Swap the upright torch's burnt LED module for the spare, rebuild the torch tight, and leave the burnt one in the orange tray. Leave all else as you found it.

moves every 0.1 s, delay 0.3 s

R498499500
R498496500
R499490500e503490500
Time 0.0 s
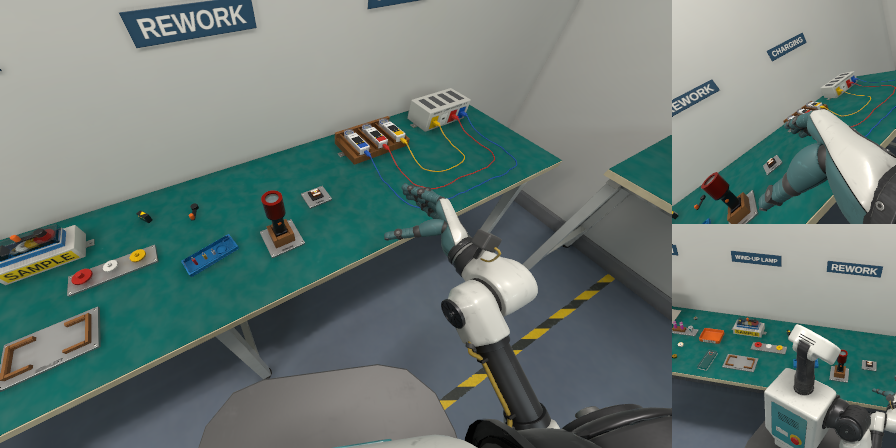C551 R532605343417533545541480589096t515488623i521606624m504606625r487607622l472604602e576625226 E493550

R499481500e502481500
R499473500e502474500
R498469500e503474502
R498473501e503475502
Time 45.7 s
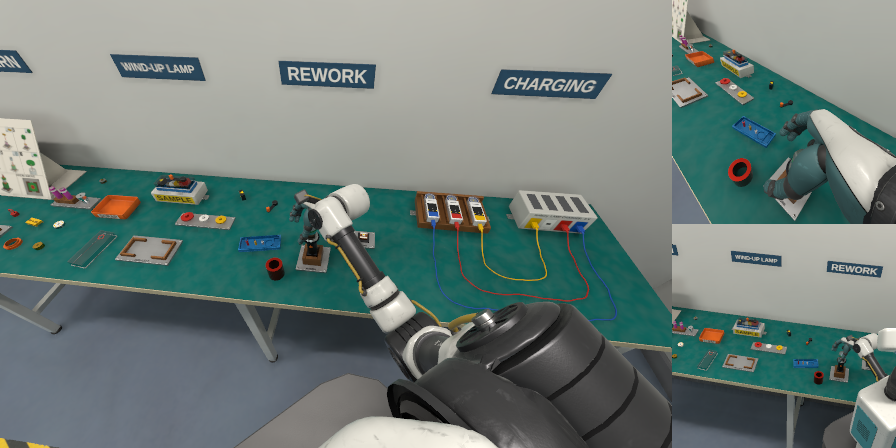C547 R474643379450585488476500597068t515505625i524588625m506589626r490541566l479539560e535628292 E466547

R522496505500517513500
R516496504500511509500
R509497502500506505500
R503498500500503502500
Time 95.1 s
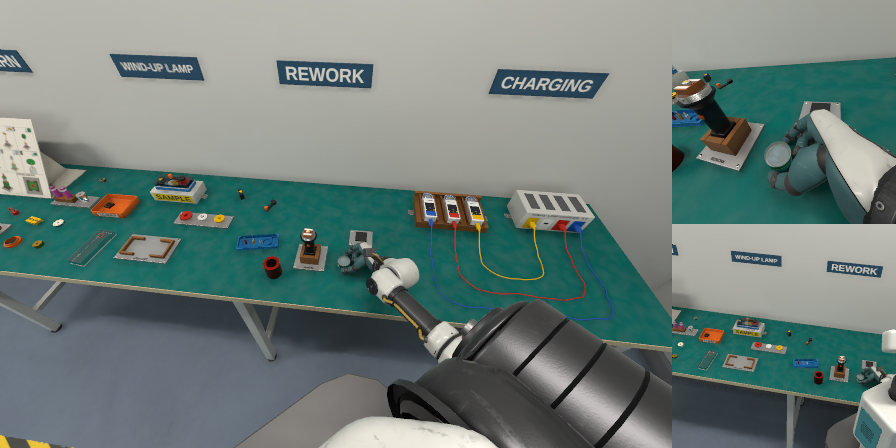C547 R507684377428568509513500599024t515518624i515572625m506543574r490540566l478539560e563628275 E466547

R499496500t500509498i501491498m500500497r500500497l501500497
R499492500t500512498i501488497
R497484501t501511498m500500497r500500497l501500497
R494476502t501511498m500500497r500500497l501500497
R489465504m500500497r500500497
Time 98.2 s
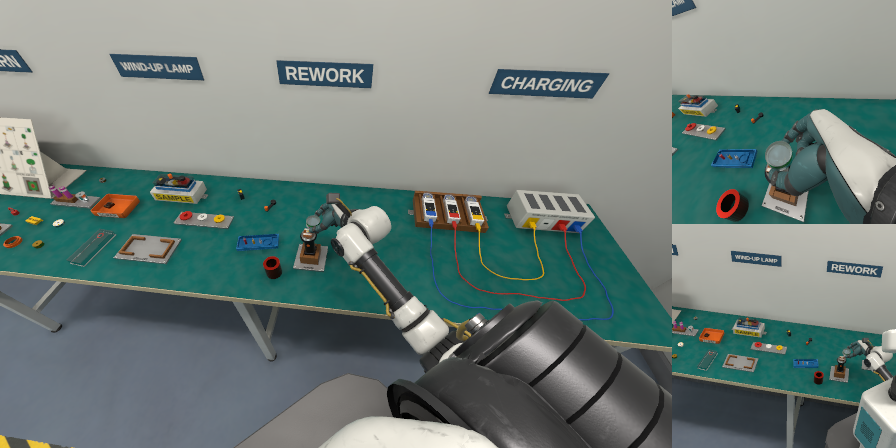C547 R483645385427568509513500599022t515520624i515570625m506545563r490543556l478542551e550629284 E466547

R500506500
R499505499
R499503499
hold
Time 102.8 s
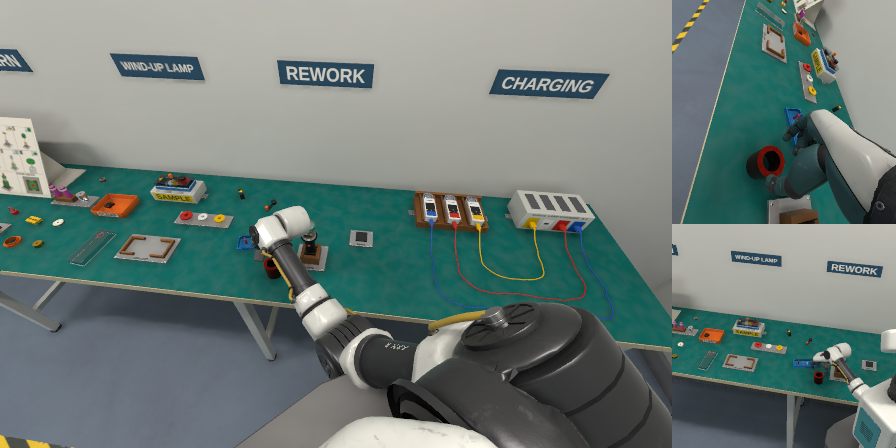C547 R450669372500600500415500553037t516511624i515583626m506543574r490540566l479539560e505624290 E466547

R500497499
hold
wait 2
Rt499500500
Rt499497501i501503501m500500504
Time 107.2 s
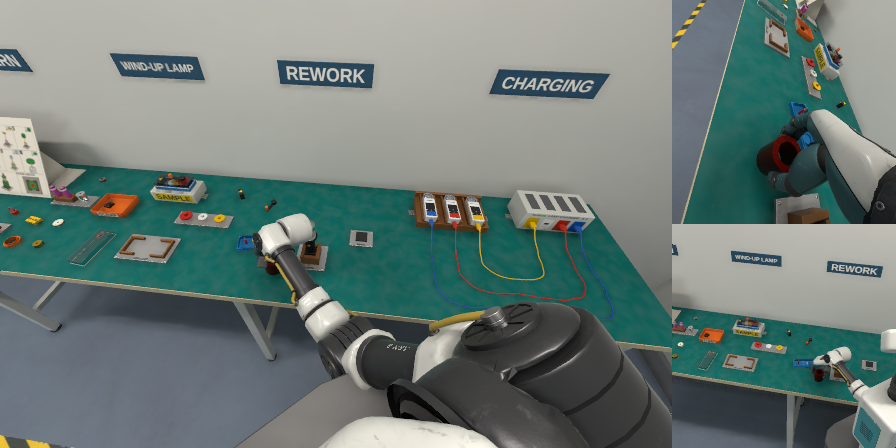C547 R451673372500600500416500554043t515517624i524576625m506575625r490541558l479541553e506624289 E466547

R516445508500508500500
R519446508500509500500
R524451511500511500500
R531460513500512500500
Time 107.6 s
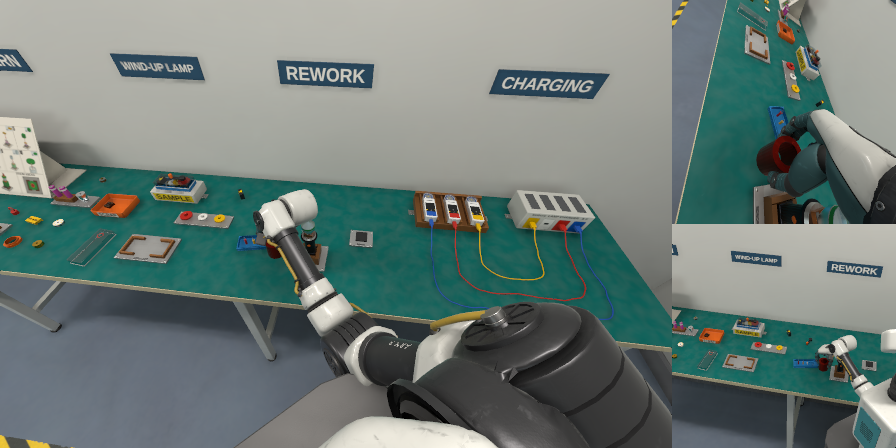C547 R456654375500600500421500561043t515517624i524576625m506575625r490542557l478541551e507624291 E466547

R536472515500511500500
R539485516500509499500
R535496514499507499500
R525500510
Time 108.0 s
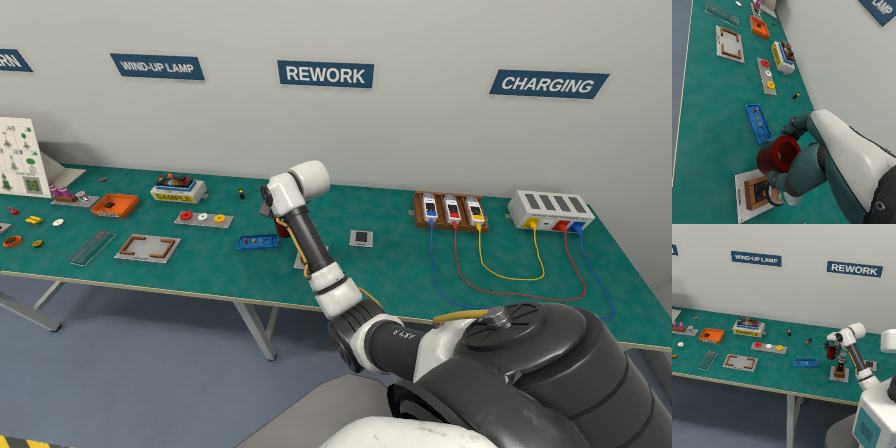C547 R466637380500600500431499572043t515517624i524576625m506575625r490542556l478542551e510622297 E466547

R513500505500502500500
R505499501
hold
hold
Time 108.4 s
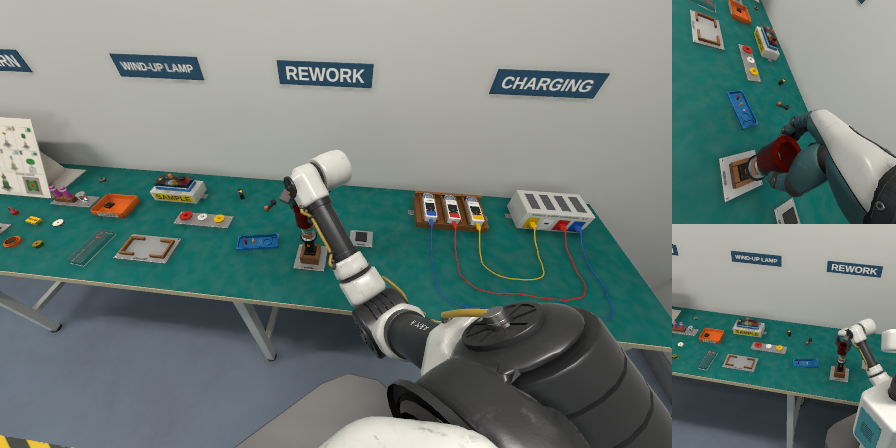C548 R478635385500600499437501577043t515517624i524576625m506575625r490542556l478542551e521622302 E466547

R500499499
R500501499
R500503499
R500504499t502522496r499501499
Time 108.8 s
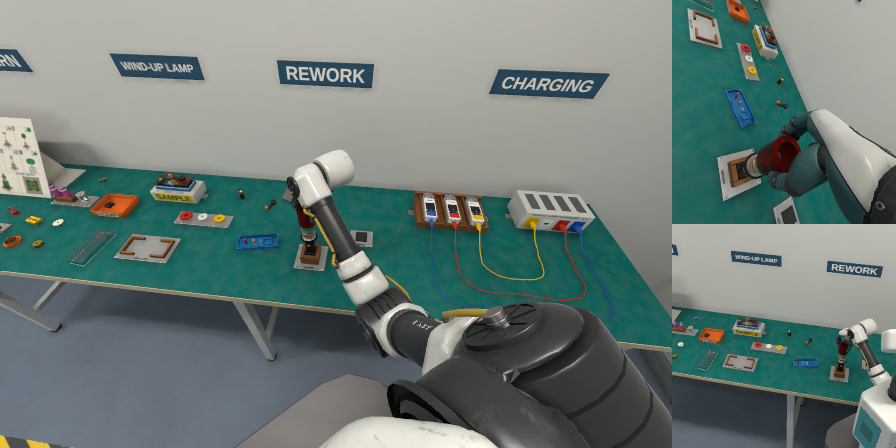C547 R479635385500600500437500578043t515517624i524576625m506575625r490542556l478542551e522622302 E466547

R500505499
R500506499
R500508498
R499509498
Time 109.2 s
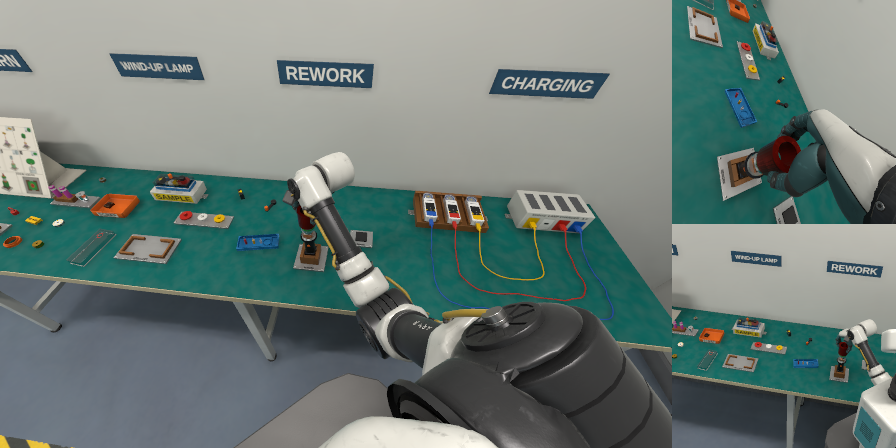C548 R479637385500600500437501578043t515517624i524576625m506575625r490543556l478542551e523622302 E466547

R499513498
R499516499
R500518499
R500515499
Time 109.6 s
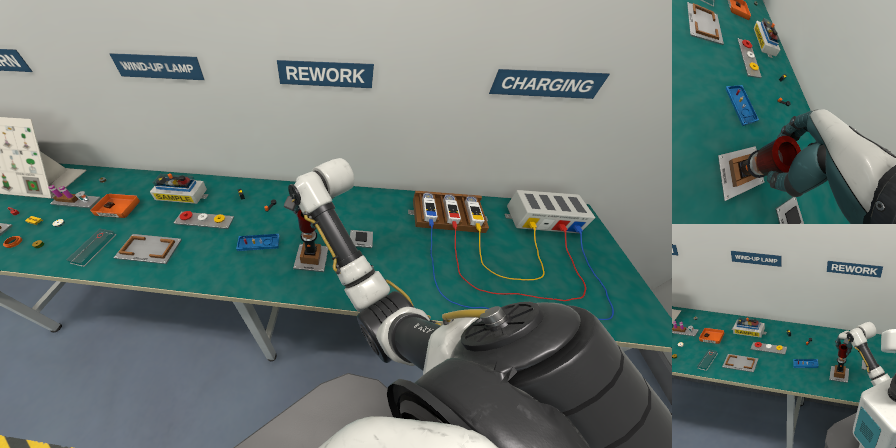C548 R479641385500600500437500578043t515517624i524576625m506575625r490543556l478542551e523623300 E466547

R500511498
R500507498
R499503499
hold
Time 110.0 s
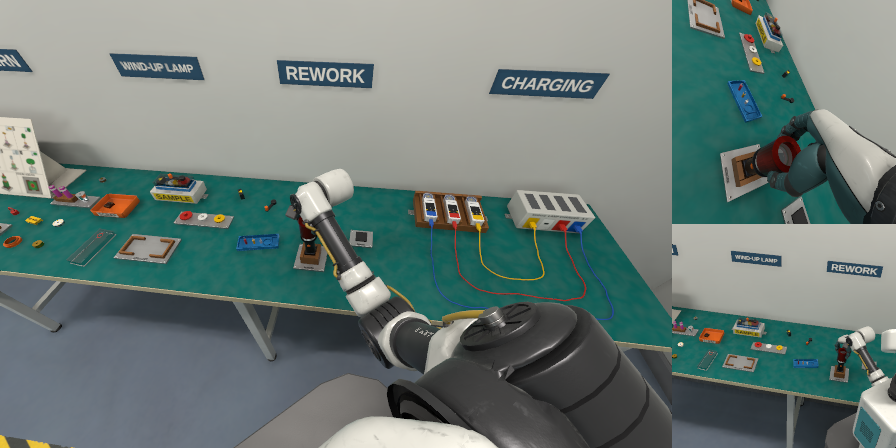C548 R479648385500600500437501578043t515517624i524576625m506575625r490543556l478542551e524624298 E466547

hold
R500500498
hold
R500500499500503500500
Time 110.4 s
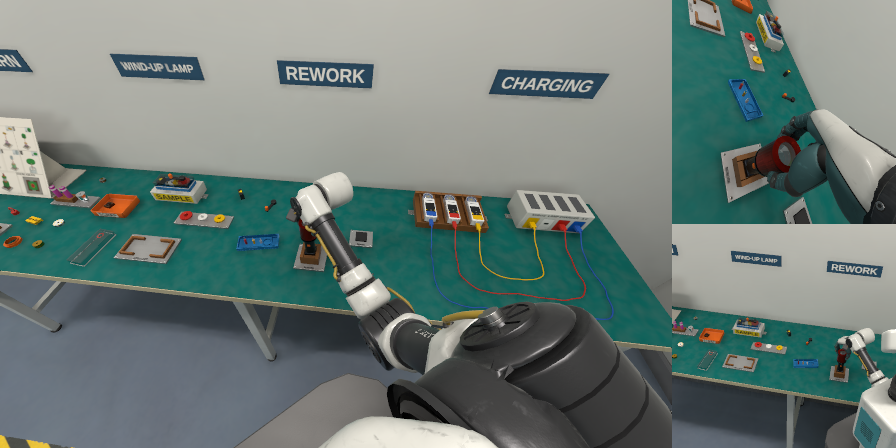C547 R479650386500600500437500578043t515517624i524575625m506575625r490543556l478542551e524625298 E466547

R500500499500508500500
R500500499500517500500
R500500498500526500500
R500500498500537500500
R500500499500547500500
R499500499500555499500
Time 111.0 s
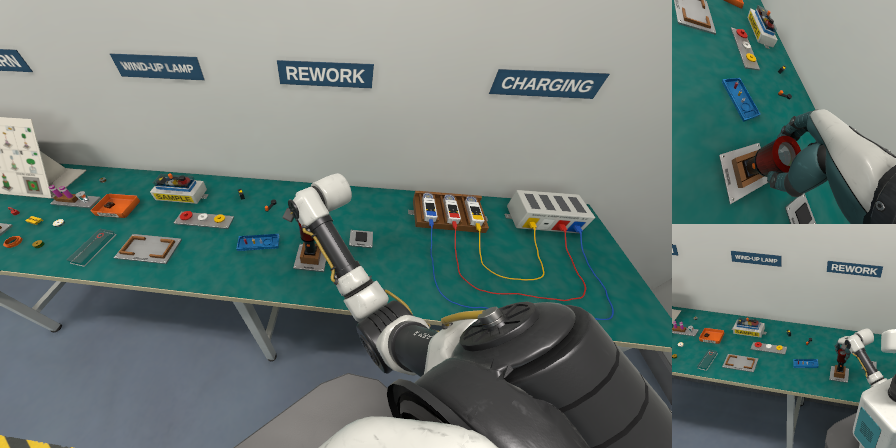C547 R479650386500600500445500584043t515517624i524575625m506575625r490543556l478542551e522625296 E466547

R499500499500558499500
R499500499500559499500
R500500499501559499500
R500500499501559499500t503523495
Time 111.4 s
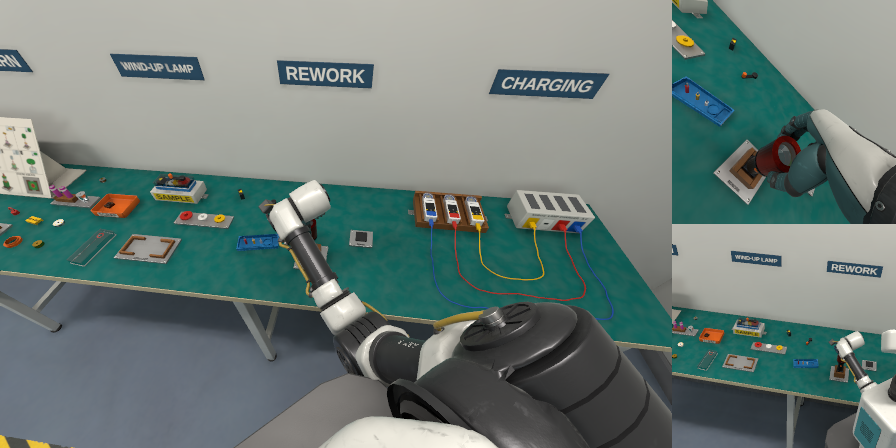C547 R479650386499600499490500599043t515517624i524575625m506575625r490543556l478542551e510625292 E466547

R500500499500559499500
R500500499500557500500
R500500499500552500500
R500500499500546500500t503518497i498491499m500491498
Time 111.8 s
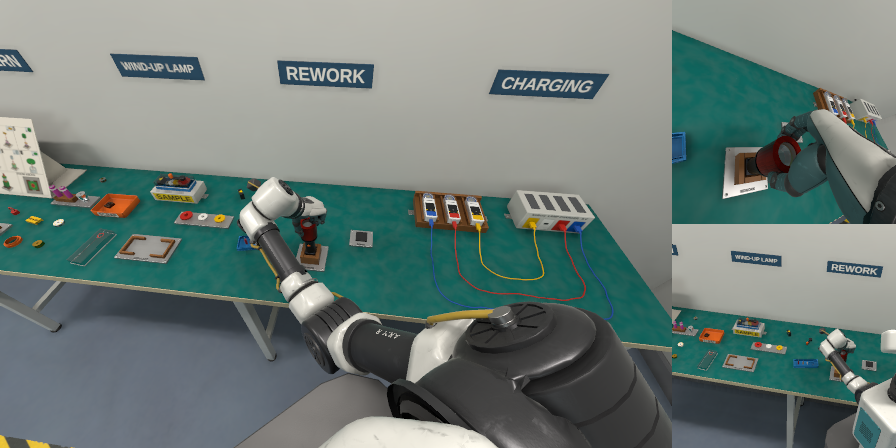C547 R479650386500600500569500572043t515517624i524575625m506575625r490543556l478542551e498617297 E466547

R500500499500539499500t501507499i499496499m500497499
R500500499500531499500t500499500i500501500m500501500
R500499498500520500500t500497500i501503500m500503500
Rt501495500i500505500m500504500
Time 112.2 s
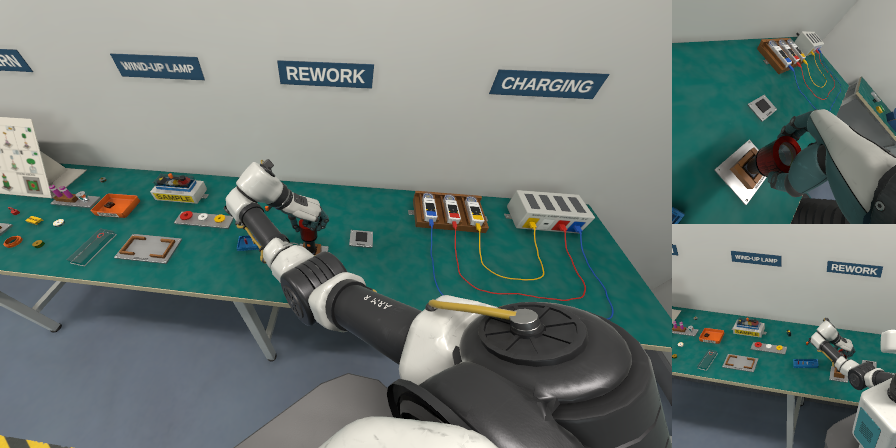C547 R479650386499600500598500518043t514517624i524575625m506575625r490543556l478542551e490601311 E466547

Rt501493500i500508500m500508500r500499502l500499501
Rt501495500i500506500m500506500r500498506l501498505
Rt500498500i500503500r500499504l500499504
Rr501497504l501498504
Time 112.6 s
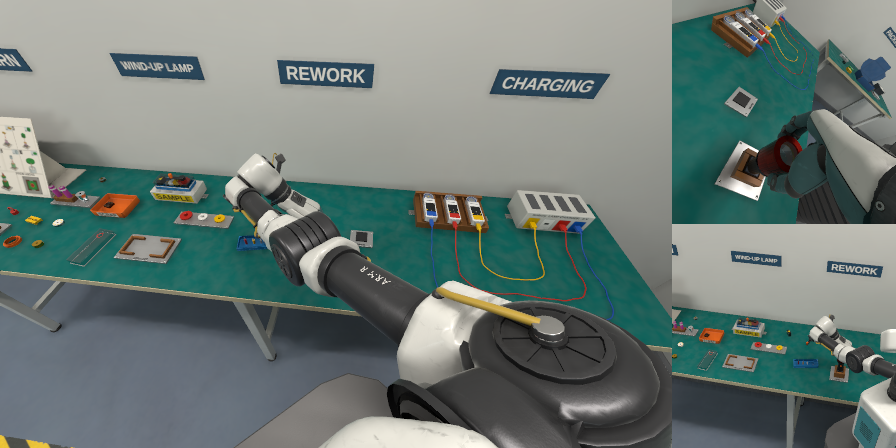C548 R480650385500600500598500481050t514513624i524579625m506578625r490543556l478542551e487588318 E466547

R500498499500499500500r500498504l501498503
R500498499500492500500l501499503
R500498499500482500500r500500502
R500499497500470500500r500501502
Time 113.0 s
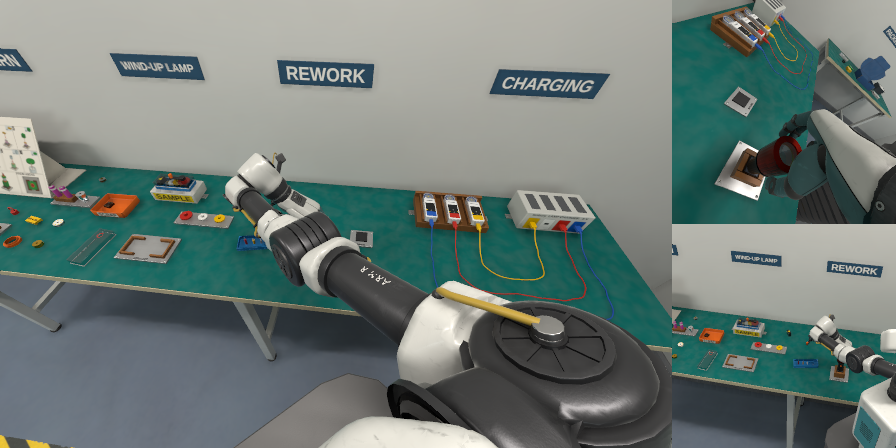C548 R480650385500600500598500481060t515509624i524584625m506584625r490541561l478540556e487588318 E466547

R500498497500461500500l500501501
R500499497500454500500
R500498498500450500500l500500501
R500498499501446500500
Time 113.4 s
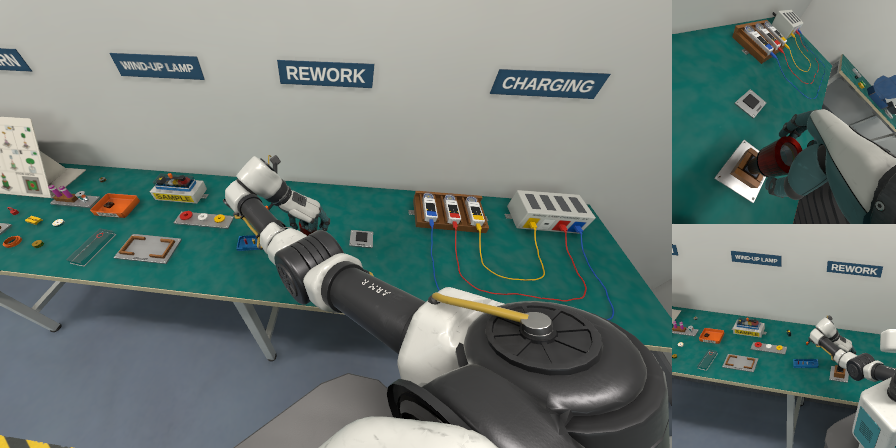C548 R480650385500600500600500502060t515509624i524584625m506584625r490540565l479539558e489597312 E466547

R500498499501444500500
R500498499501444499500
R500498499500444499500
R500498499500444500500
